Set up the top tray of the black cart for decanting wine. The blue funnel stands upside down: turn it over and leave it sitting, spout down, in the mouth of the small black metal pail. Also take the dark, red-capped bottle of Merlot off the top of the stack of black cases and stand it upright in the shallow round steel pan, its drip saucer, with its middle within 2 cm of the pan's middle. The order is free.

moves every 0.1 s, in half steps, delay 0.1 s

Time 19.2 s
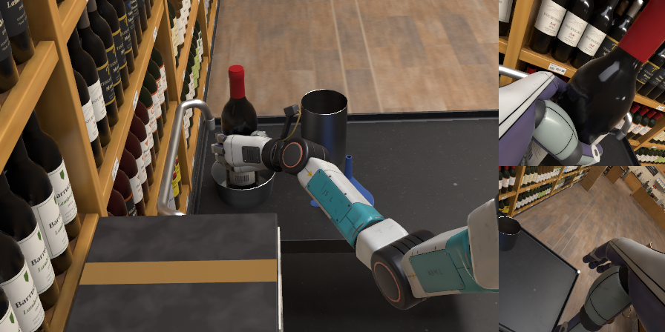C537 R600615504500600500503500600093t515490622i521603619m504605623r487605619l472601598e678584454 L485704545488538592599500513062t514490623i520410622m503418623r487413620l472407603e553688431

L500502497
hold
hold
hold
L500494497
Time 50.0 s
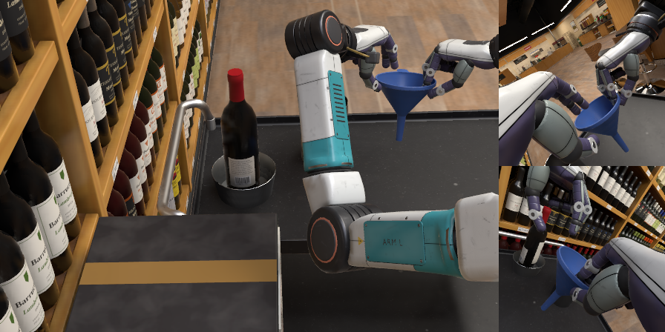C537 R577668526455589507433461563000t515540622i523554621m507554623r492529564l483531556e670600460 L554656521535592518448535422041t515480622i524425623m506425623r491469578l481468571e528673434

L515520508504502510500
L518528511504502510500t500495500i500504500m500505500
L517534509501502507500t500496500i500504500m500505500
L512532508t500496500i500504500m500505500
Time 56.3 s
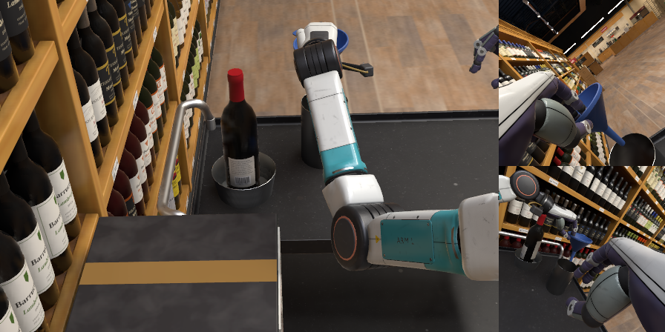C537 R600657519455589507433461563030t515525622i524570623m506570623r492532578l482532570e692588453 L531667556505582557493557418000t516457621i522443621m506446622r492471564l483468556e537676437

L501508499
L501502499
hold
hold
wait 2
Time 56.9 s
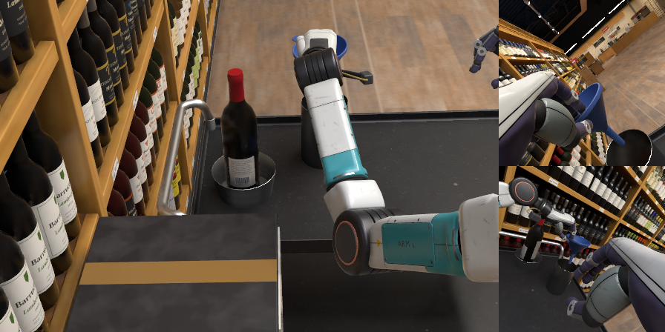C537 R600657519455589507433461563030t515525622i524570623m506570623r492532578l482532570e692588453 L531669556504582558493558419000t516457621i522443621m506446622r492471564l483468556e538677436

R503500500
Lt499474485
hold
hold
L504502499497500506500
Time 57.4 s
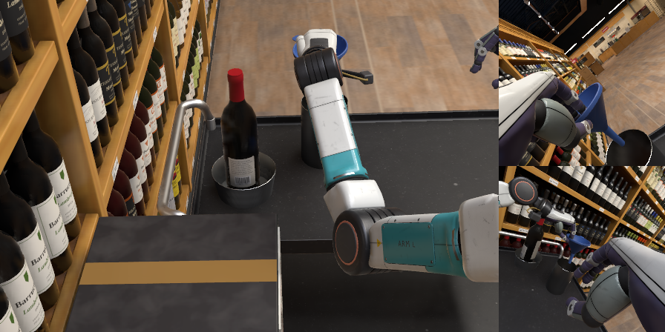C537 R601657519455589507433461563030t515525622i524570623m506570623r492532578l482532570e692588453 L531669556504582558493558419000t515457621i522443621m506446622r492471564l483468556e538677436

L510510499495500510500
L514530501495500513500e514510498
L516550499495500515500
L510566499497500511500
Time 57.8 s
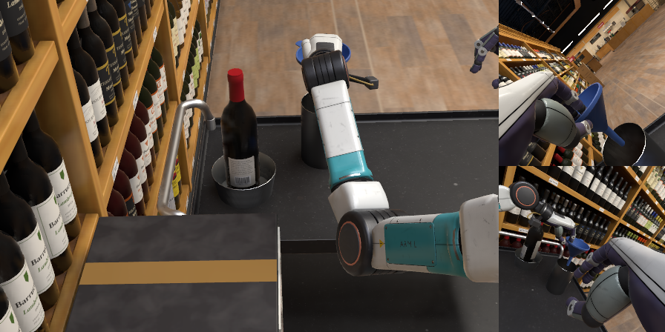C537 R601657519455589507433461563030t515525622i524570623m506570623r492532578l482532570e692588453 L533674556498584555489554417000t515457621i522443621m506446622r492471564l483468556e539678436

L501572499
L499574499
L500566500
L501548499
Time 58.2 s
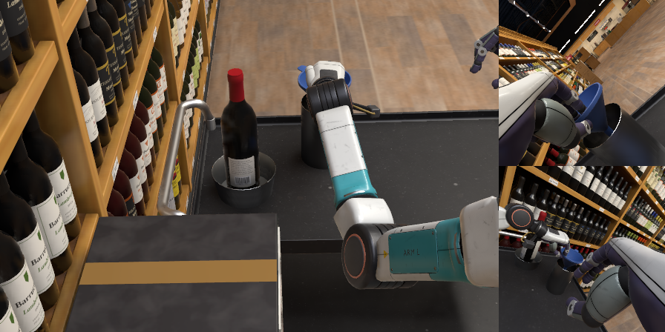C537 R600657519455589507433461563030t515525622i524570623m506570623r492532578l482532570e692588453 L533692556495584554487553416000t515457621i522443621m506446622r492471564l483468556e541683432

L501530499
L500516497
L499508499
L500502500
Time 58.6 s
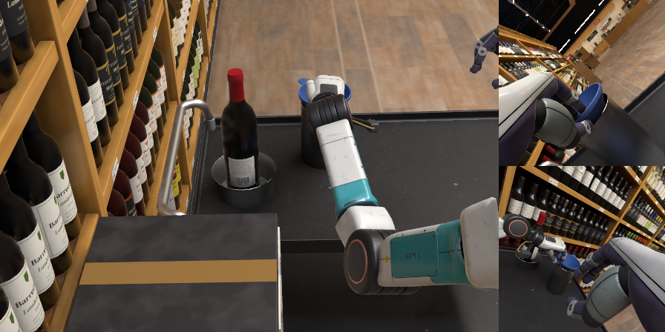C537 R601657519455589507433461563030t515525622i524570623m506570623r492532578l482532570e692588453 L533696556495584554487553416000t515457621i522443621m506446622r492471564l483468556e541684431

hold
hold
Lt498474486
Lt498480490i500507498m499512493r500500499
Lt499493497i500502499m500504498
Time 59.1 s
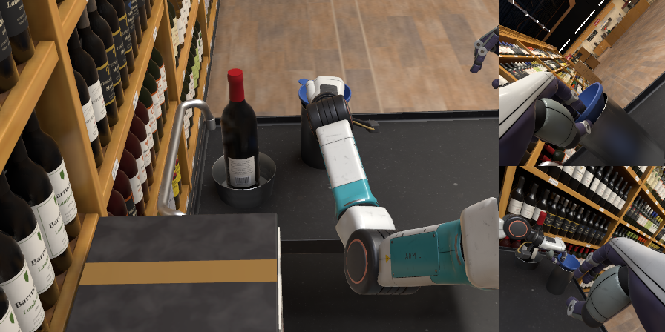C537 R601657519455589507433461563030t515525622i524570623m506570623r492532578l482532570e692588453 L533697556495584554487553416000t515458621i522443621m506446622r492471564l483468556e541684431

Lt501500500i500499500m501500500r499500500l499500500
Lt501500500m502499500r500500499l499500500
Lt500501500i500499500r500500499l501500500
Li500499500m500499499r501500500l501500500
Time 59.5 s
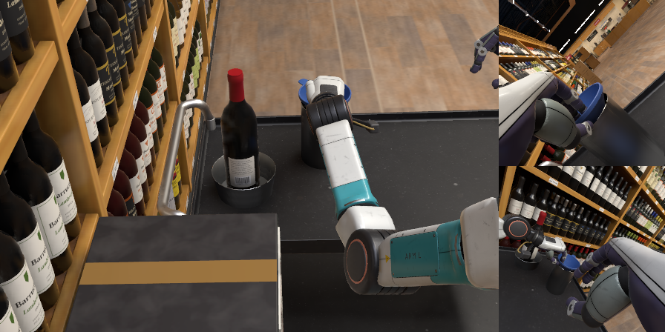C537 R601657519455589507433461563030t515525622i524570623m506570623r492532578l482532570e692588453 L533697556495584554487553416002t516460622i522441621m506444623r492471564l483469556e541684431

Lt499503499i500497500m500497499
Lt499509499i500490501m499491500r500500503l500500502
Lt499514500i501486502m500488501r499500503l499500508
Lt500515501i501484502m500487501r499499509l499500510
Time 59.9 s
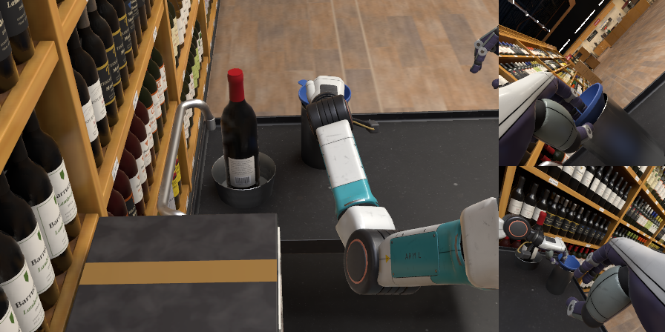C537 R601657519455589507433461563030t515525622i524570623m506570623r492532578l482532570e692588453 L533697556495584554487553416018t515467621i522432622m506436623r492471567l483469558e541684431

Lt500511501i501488501l499499510
Li501494500m500495500l500499505
Lr500499503
Li500501500r500499503l500499502
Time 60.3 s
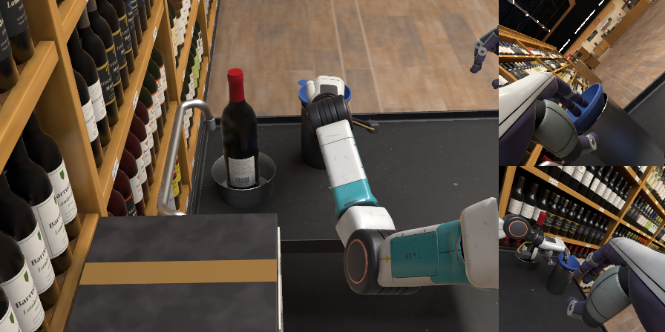C537 R601657519455589507433461563030t515525622i524570623m506570623r492532578l482532570e692588453 L533697556495584554487553416038t515477622i524421623m506427623r492470574l482468566e541684431

Li500502500
L500492494i500503500r499499503l500500504
L500484489
L501468480i500503500l500500501
L503454473i500503500l500500501
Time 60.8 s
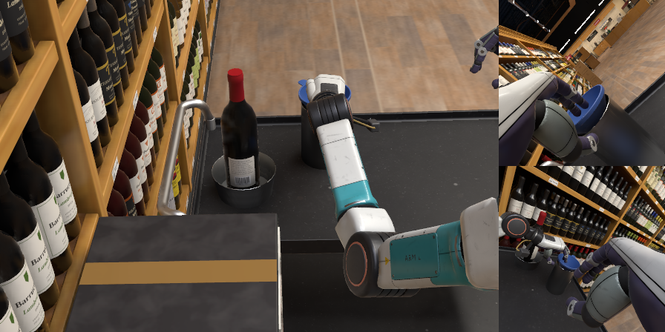C537 R601657519455589507433461563030t515525622i524570623m506570623r492532578l482532570e692588453 L534695555495584554487553416038t515478622i524424623m506427623r491469578l482468570e541684430

L503438465
L503430456
L505434446
L505450441e491514473
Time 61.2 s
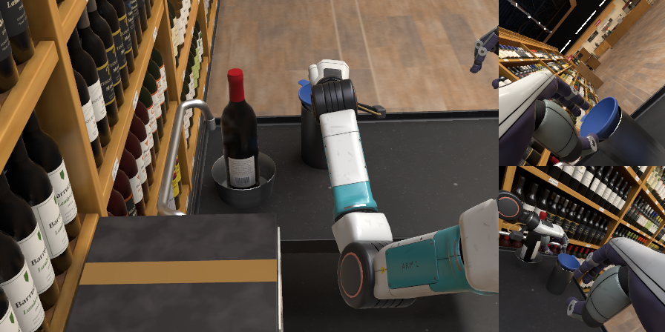C537 R601657519455589507433461563030t515525622i524570623m506570623r492532578l482532570e692588453 L534681546495584554487553416036t515478622i524427623m506427623r491469579l482468570e539686427

L503466451
L503480468
L502492485
hold
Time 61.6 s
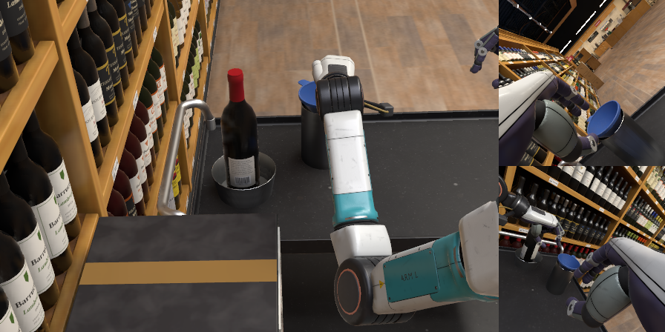C537 R601657519455589507433461563030t515525622i524570623m506570623r492532578l482532570e692588453 L535675537495584554487553416036t515478622i524427623m506427623r491469579l482468570e537688421

hold
hold
hold
hold
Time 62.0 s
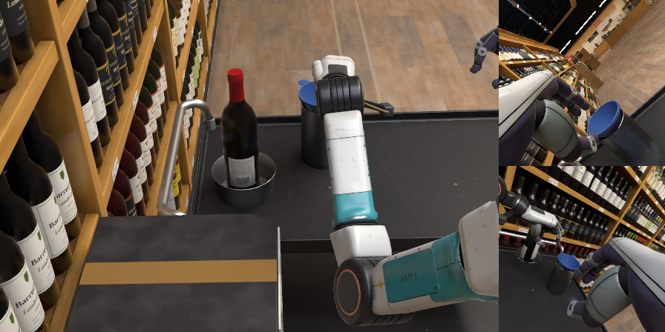C537 R601657519455589507433461563030t515525622i524570623m506570623r492532578l482532570e692588453 L535675537495584554487553416036t515478622i524427623m506427623r491469579l482468570e537688421

hold
hold
hold
hold
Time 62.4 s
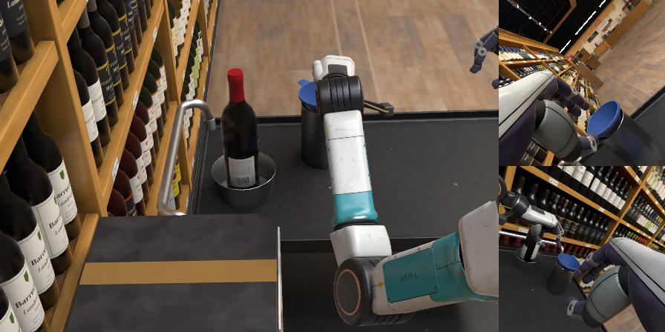C537 R601657519455589507433461563030t515525622i524570623m506570623r492532578l482532570e692588453 L535675537495584554487553416036t515478622i524427623m506427623r491469579l482468570e537688421

done
